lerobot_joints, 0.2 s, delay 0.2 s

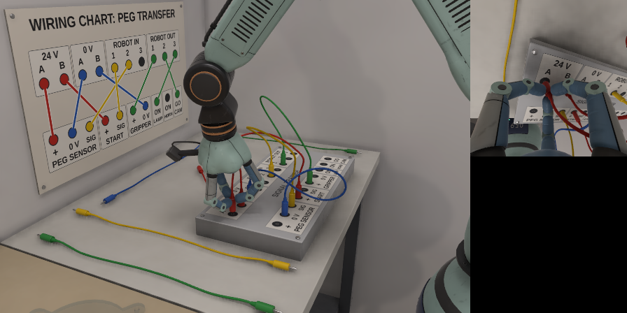R joints 2 19 115 -18 42 119, 401 -71 64, -6 -21 -97, -28 -93 22, 11, tips 0 -13 131, 12 6 131, -12 6 131. Torso joints 255. Base. Camera 139 612 436, 33 -87 -36, -94 -35 -1
{"j1.pos": 2.3, "j2.pos": 19.1, "j3.pos": 115.1, "j4.pos": -18.4, "j5.pos": 41.7, "j6.pos": 118.8, "grip.pos": 7, "thumb_x.pos": 0.0, "thumb_y.pos": -13.4, "thumb_z.pos": 131.2, "index_x.pos": 11.8, "index_y.pos": 5.6, "index_z.pos": 130.7, "middle_x.pos": -12.1, "middle_y.pos": 5.9, "middle_z.pos": 130.5, "t1.pos": 255.0, "forward.pos": 0.0, "left.pos": 0.0, "turn_left.pos": 0.0}

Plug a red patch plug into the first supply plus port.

{"j1.pos": 2.4, "j2.pos": 19.1, "j3.pos": 115.0, "j4.pos": -18.4, "j5.pos": 41.7, "j6.pos": 118.8, "grip.pos": 0, "thumb_x.pos": 0.0, "thumb_y.pos": -1.0, "thumb_z.pos": 123.4, "index_x.pos": -4.2, "index_y.pos": -2.6, "index_z.pos": 118.6, "middle_x.pos": 3.6, "middle_y.pos": -2.9, "middle_z.pos": 118.3, "t1.pos": 255.0, "forward.pos": 0.0, "left.pos": 0.0, "turn_left.pos": 0.0}
